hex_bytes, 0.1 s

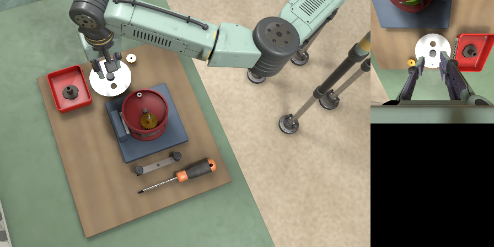R -134 884 448, 1 100 0, -93 1 -37, 34. Base. Camera 1752, 6 95 32, 100 -7 0

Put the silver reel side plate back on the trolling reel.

7FB80A82F800800800BD0800800800
